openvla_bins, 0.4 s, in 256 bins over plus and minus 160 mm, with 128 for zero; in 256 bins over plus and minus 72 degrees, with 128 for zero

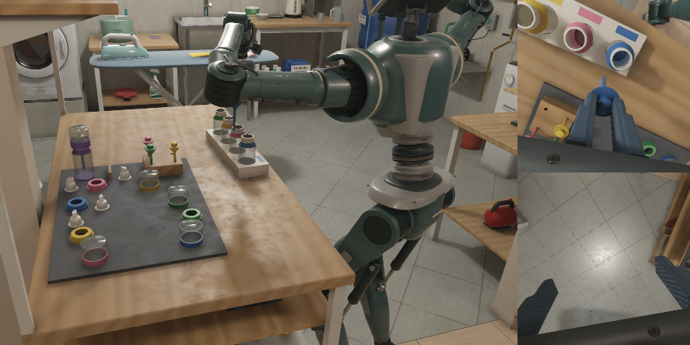R 489 -514 1749, -3 90 44, -72 28 -63, 110. L -68 -216 1353, -5 89 45, 55 40 -74, 17. Base. Camera 639, 3 -90 -44

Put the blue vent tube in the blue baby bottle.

128 128 128 128 128 128 255 152 133 128 128 128 128 23 128 128 128
